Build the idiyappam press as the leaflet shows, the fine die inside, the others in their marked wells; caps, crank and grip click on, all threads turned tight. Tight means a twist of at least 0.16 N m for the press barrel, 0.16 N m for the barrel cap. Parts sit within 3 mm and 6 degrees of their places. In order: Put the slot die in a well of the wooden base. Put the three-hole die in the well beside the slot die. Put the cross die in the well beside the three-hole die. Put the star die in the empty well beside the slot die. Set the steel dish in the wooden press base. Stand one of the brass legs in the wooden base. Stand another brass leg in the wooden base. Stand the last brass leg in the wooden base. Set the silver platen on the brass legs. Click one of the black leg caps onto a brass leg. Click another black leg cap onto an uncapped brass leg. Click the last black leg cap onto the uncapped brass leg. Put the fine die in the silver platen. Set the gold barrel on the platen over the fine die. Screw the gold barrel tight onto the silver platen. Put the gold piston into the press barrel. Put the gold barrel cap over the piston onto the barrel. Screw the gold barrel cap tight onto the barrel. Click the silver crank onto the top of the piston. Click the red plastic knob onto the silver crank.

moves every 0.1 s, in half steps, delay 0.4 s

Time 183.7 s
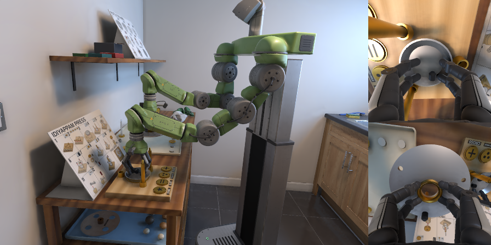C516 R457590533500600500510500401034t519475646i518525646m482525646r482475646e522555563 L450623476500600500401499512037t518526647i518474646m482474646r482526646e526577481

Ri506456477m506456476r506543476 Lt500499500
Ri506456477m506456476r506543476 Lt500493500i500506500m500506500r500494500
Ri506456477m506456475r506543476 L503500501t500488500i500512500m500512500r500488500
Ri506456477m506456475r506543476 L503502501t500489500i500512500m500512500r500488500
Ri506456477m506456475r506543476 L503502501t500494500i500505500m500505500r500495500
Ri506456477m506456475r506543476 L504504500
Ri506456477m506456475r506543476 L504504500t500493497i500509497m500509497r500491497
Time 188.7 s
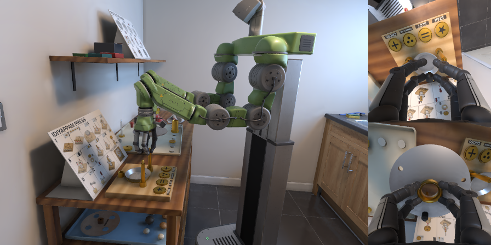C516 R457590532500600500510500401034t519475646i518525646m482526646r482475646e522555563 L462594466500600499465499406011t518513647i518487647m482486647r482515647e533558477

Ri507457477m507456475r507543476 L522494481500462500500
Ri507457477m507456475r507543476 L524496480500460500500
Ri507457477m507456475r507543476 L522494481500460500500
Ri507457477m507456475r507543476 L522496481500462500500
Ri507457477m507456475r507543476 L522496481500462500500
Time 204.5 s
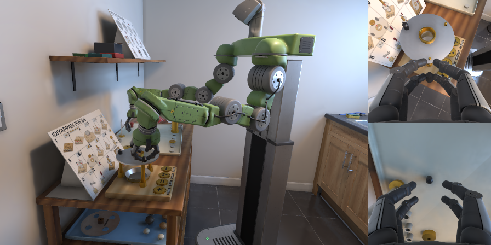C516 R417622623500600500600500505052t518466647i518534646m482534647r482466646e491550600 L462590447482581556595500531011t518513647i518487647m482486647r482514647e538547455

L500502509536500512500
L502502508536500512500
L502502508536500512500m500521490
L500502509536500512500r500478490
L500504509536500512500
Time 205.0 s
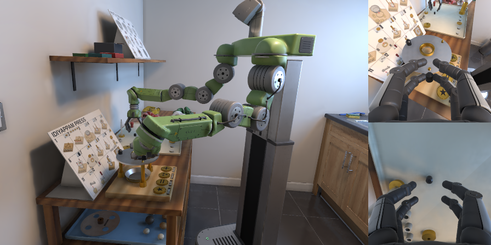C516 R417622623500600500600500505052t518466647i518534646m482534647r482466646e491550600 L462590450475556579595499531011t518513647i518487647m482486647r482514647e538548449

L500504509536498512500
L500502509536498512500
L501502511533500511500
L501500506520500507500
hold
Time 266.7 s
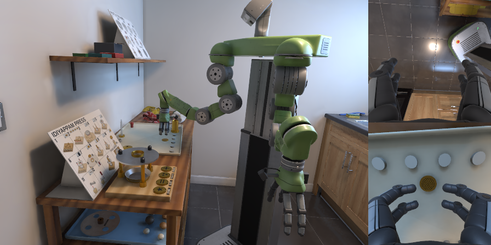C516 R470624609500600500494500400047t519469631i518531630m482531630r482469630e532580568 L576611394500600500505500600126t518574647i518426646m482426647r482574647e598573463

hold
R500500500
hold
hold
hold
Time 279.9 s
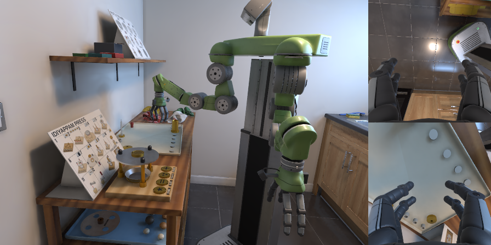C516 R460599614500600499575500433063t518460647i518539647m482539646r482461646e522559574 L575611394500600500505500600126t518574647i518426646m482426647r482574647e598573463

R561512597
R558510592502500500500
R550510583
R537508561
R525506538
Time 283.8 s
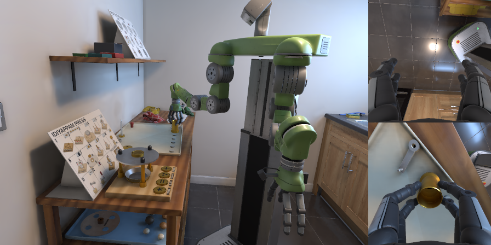C516 R486616659500600500574500433032t518476647i518524647m482524647r482476647e525565594 L575611394500600500505500600126t518574647i518426646m482426647r482574647e598573463

Rm500470486
hold
R504496499
R504494499
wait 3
R501476492500496500500
R497458480500488500500
R484452454500478502500
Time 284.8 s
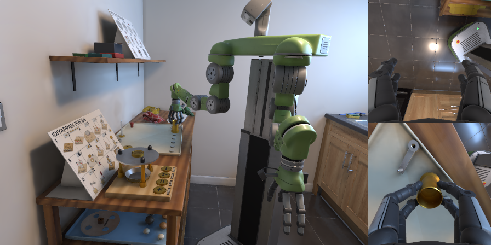C516 R486616659500600500574500433027t519479646i518522646m482522646r482478646e525565594 L575611394500600500505500600126t518574647i518426646m482426647r482574647e598573463

R472452428500468500500
R459458410500464500500
R450466405500462500500
R443476404498460500500
R438478407498460500500
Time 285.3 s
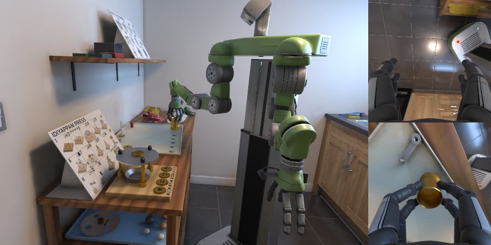C516 R485610655500600500580500439027t519479646i518522646m482522646r482478646e526563591 L575611394500600500505500600126t518574647i518426646m482426647r482574647e598573463

R436482407498460500500
R436482409498460500500
R440482407498460500500
R440480407500460500500
R442480406500462500500
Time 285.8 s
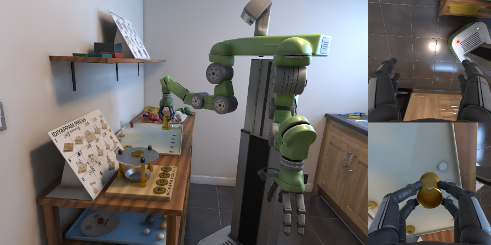C516 R471602631500600501595500470027t519479646i518522646m482522646r482478646e525559579 L575611394501600500505500600126t518574647i518426646m482426647r482574647e598573463

R443480404498462500500
R449480403498462502500
R453480402498460502500
R461478399498460500500
R464476396498460500500
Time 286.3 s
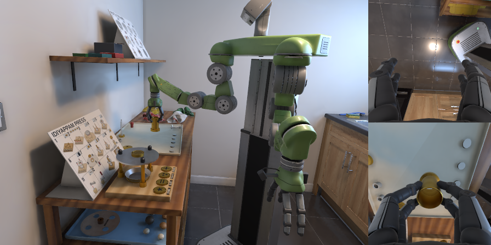C516 R453598604501600501600499509027t519479646i518522646m482522646r482478646e520558572 L575611394501600500505500600126t518574647i518426646m482426647r482574647e598573463

R470478393498462502500
R474478393498462502500
R480476392500462500500
R486476391500460500500
R494476390498460500500
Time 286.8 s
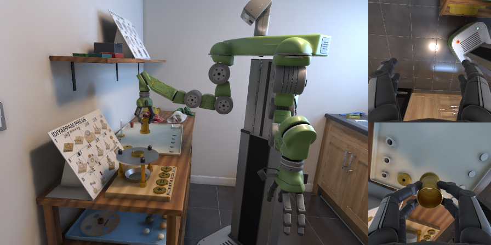C516 R441594577500600501590499544027t519479646i518522646m482522646r482478646e514555565 L575611394501600500505500600126t518574647i518426646m482426647r482574647e598573463

R498474391498460500500
R502476392498462500500
R506476391498462500500
R512476391498462502500
R514476390498460502500t499521491i501469486m501470486r501531486
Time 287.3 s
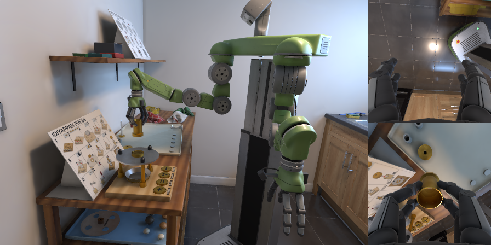C516 R436589548500600501569499573027t519479646i518522646m482522646r482478646e509551556 L575611394501600500505500600126t518574647i518426646m482426647r482574647e598573463

R518478391498460500500i501469486m501470486r501531486
R523478393498462500500i501469486m501470486r501531486
R527478394498462500500i501469486m501470486r501531486
R529478394500460500500i501469486m501470486r501531486
R531478395500460500500i501469486m501470486r501531486
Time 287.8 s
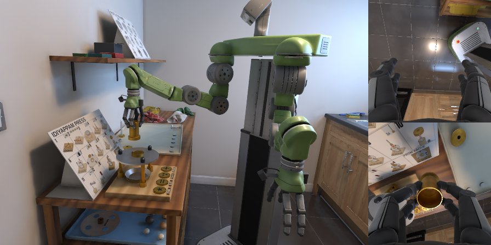C516 R438583519500600501539499592027t519479646i518522646m482522646r482478646e507546545 L575611393501600500505500600126t518574647i518426646m482426647r482574647e598573463

R533482395498462500500i501469486m501470486r501531486
R534484403498464500500i502469486m502470486r502531486
R534488413498468500500i502469486m502470486r502531486
R526494437498476500500i502469486m502470486r502531486
R516498463498484500500i502469486m502470486r502531486
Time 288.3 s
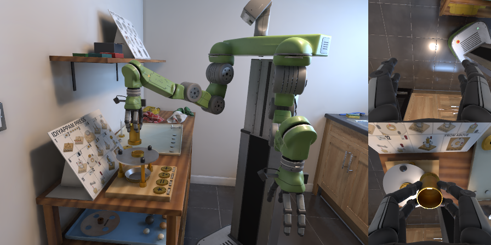C516 R445579491500600501504499600027t519479646i518522646m482522646r482478646e506541532 L575611393501600500505500600126t518574647i518426646m482426647r482574647e598573463

R508498487i502469486m502470486r502531486
Ri502469485m502470486r502531485
Ri502469485m502470486r502531485
Ri502469486m502470486r502531486
Ri502469486m502470486r502531486
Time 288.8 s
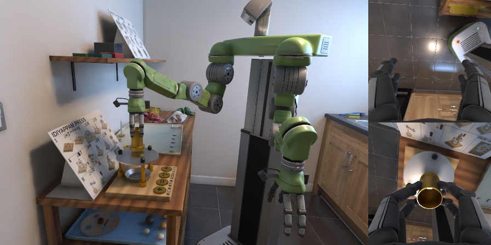C516 R451578473500600501481499598027t519479646i518522646m482522646r482478646e507538522 L576611393500600500505500600126t518574647i518426646m482426647r482574647e598573463

Ri502469486m502470486r502531486
R503498504i502469486m502470486r502531486
R501498506i502469486m502470486r502531486
Ri502469486m502470486r502531486
Ri502469486m502470486r502531486
Ri502469486m502470486r502531486
Ri502469486m502470486r502531486
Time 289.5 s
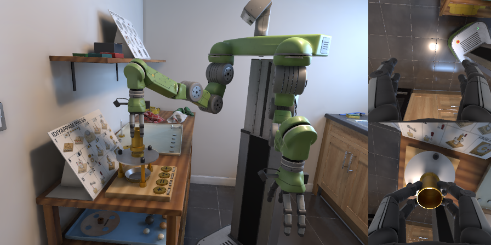C516 R451578473500600500482500598027t519479646i518522646m482522646r482478646e507539522 L576611393500600500505500600126t518574647i518426646m482426647r482574647e598573463

Ri502469486m502470486r502531486
Ri502469486m502470486r502531486
Ri502469486m502470486r502531486
Ri502469486m502470486r502531486
Ri502469486m502470486r502531486
R502498502i502469486m502470486r502531486
R504500501i502469486m502470486r502531486
R504502501i502469486m502470486r502531486
R503502504i502469486m502470486r502531486
R503506504500500498500i502469486m502470486r502531486
R501514504i502469486m502470486r502531486
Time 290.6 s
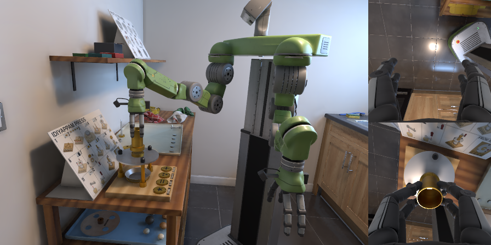C516 R451578474500600500482500598027t519479646i518522646m482522646r482478646e507539522 L576611393500600500505500600126t518574647i518426646m482426647r482574647e598573463

R500518502t498521491i502469486m502470486r502531486
R502518502i502469486m502470486r502531486
R502512502i502469486m502470486r502531486
Rt499521491i502469486m502470486r502531486
R503500504i502469486m502470486r502531486
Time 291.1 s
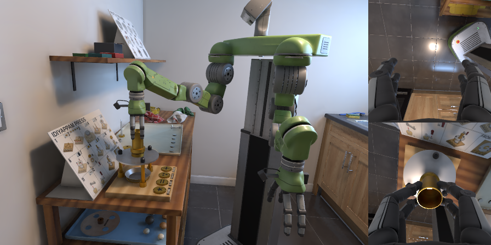C516 R451580474500600500482500598027t519479646i518522646m482522646r482478646e507540523 L576611393500600500505500600126t518574647i518426646m482426647r482574647e598573463

Ri502469486m502470486r502531486
Ri502469486m502470486r502531486
R500496502i502469486m502470486r502531486
Ri502469486m502470486r502531486
Ri502469486m502470486r502531486
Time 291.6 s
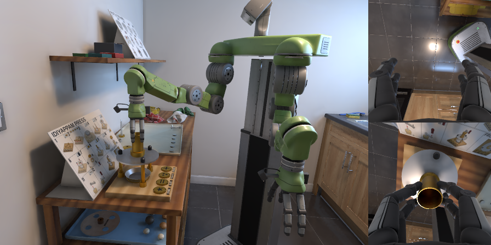C516 R451583473500600500482500598027t518479646i518522646m482522646r482478646e507543523 L576611393500600500505500600126t518574647i518426646m482426647r482574647e598573463

Ri502469486m502470486r502531486
R503498504498512500500t499518493i502474489m502474489r502527489
R503498504498550500500t499514495i502479492m502480492r502521492
R503500504500588500500t499511496i503484494m503484494r503517494
R500500502500604500500t499509497i503487496m503487496r503514495e497506496
R502500502500608500500t500508498i503489497m503489497r503511497e498500498
R503500504500608500500t500507498i503490497m503490497r503510497e498502498
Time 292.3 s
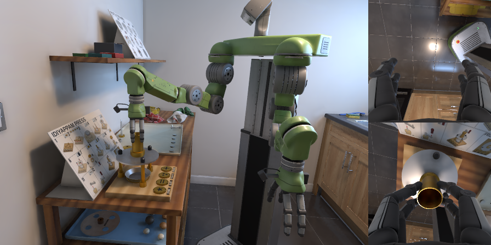C516 R451583473500600500485500599027t518479646i518522646m482522646r482478646e507543523 L576611393500600500505500600126t518574647i518426646m482426647r482574647e598573463

R503500504500608498500t500506498i503491497m503491497r503509497e498504498
R500500502500606498500i503492498m503492498r503509497e498500498
R500500502500608500500i503493498m503493498r503509497e500498500
R502500502500608500500t499505498i502493498m502493498r502508497e500500500
R503500504500608500500i502493498m502493498r502507498e500500500
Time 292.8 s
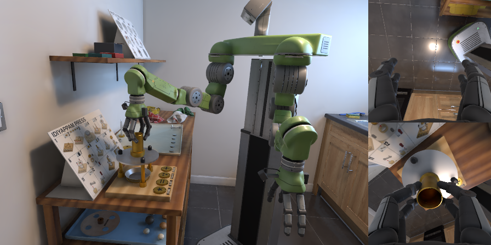C516 R452583474500600500559500581029t518478646i518523646m482523646r482477646e507545522 L576611393500600500505500600126t518574647i518426646m482426647r482574647e598573463

R500498502500606500500t500505499i502493498m502493498r502507498e498500498
R500498502500608500500i502494498m502493498r502507498e498500498
R500498502500608500500i502494498m502493498r502507498e498502500
R503498504500608500500i502493498m502493498r502507498e498502500
R503498504500608500500i502493498m502493498r502507498e498500500
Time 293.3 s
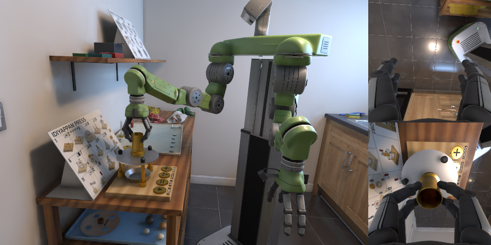C516 R452584474500600500599500487030t518477646i518523646m482523646r482477646e507545522 L576611393500600500505500600126t518574647i518426646m482426647r482574647e598573463

R500498502498608500500i502493498m502493498r502507498e498500500
R500498502498608500500i502493499m502493499r502507499e498500500
R503498504500608500500i502493499m502493499r502507499e498500500
R503498504500606498500i502493498m502493498r502507498e498498500
R500500502500608498500i502493498m502493498r502507498e498500500
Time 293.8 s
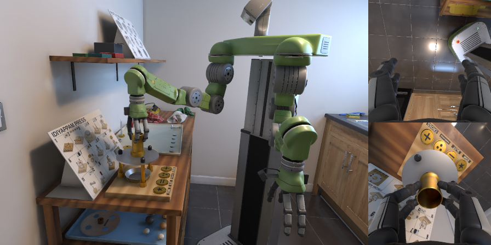C516 R452584474500600500554500416030t519477646i518523646m482523646r482477646e507545522 L576611393500600500505500600126t518574647i518426646m482426647r482574647e598573463

R500500502500608500500i502493498m502493498r502507498e500500500
R502498502500608500500i502493498m502493498r502507498e500502500
R502498502500608500500i502493498m502493498r502507498e500502500
R500498502500608500500i502493498m502493498r502507498
R501498504500606500500i502493498m502493498r502507498
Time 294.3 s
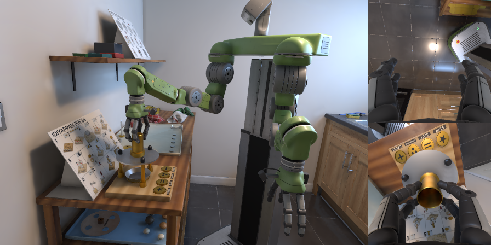C516 R451584474500600500452500412030t519477647i518523646m482523646r482477646e506545522 L576611393500600500505500600126t518574647i518426646m482426647r482574647e598573463

R501498504500594500500i502493498m502493498r502507498e495516497
R502498502500556500500i502493498m502493498r502507498
Ri502493498m502493498r502507498
Ri502493498m502493498r502507498
R501498504i502493498m502493498r502507498
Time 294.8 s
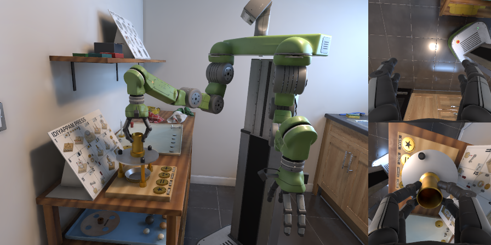C516 R451584474500600500401500490030t519477647i518523646m482523646r482477646e506547522 L576611393500600500505500600126t518574647i518426646m482426647r482574647e598573463

R501500504t500503499i502496499m502496499r502505499
Rt500501500i500499500m500499500r500501500
R502498502500488500500t500499500i500501500m500501500r500499500
R502498502500446500500t500498500i500501500m500502500r500499500
R501498504500406500500t500498500i500502500m500502500r500498500
R501498504498388500500t500497500i500502500m500503500r500498500e505474505 Le500502498
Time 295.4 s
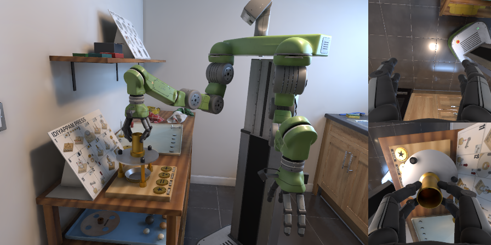C516 R451584474500600500401500514030t519477647i518523646m482523646r482477646e506548522 L576611393500600500505500600126t518574647i518426646m482426647r482574647e598573463

R502498502498384500500t500493500i500506500m500507500r500494500
R502498502500384500500m500505500
R502500502500386502500m500504500
R500498502500386502500e500500500
R500500502500386500500r500499500
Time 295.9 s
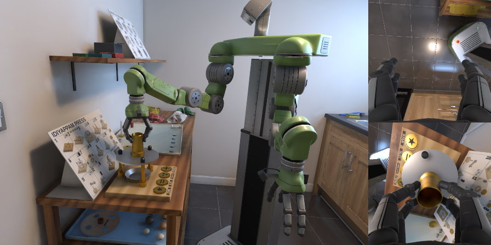C516 R451584474500600500409500460036t519475647i518526647m482526646r482474647e506545522 L575611393500600500505500600126t518574647i518426646m482426647r482574647e598573463

R500498502500384500500e495500497
R502496502500384500500e498502498
R503500504500386500500e498504498
R503500504500386500500e498498498
R501498504500384500500e498498498
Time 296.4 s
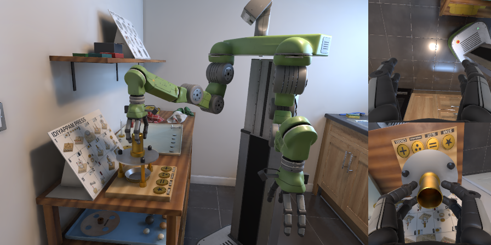C516 R451584474500600500489500401047t519468647i518531647m482531647r482469647e507542523 L576611393500600500505500600126t518574647i518426646m482426647r482574647e598573463

R500498502500384500500e498500498
R500498502500384500500e498500498
R502500502500386500500e500500498
R502500502500386500500e500502500
R502498502498384500500e500500500
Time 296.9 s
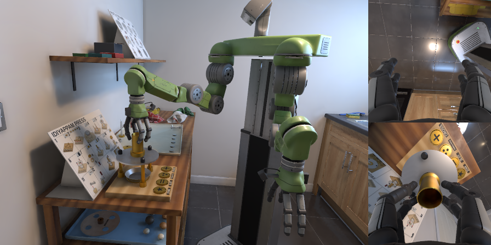C516 R452584474500600500580500440047t519468647i518532647m482531647r482469647e507542523 L576611393500600500505500600126t518574647i518426646m482426647r482574647e598573463

R500498502498384500500e500500500
R501498504500386502500e500502498
R501498504500386502500e500502498
R502498502500384500500e500500498
R502500502500384500500e498500498
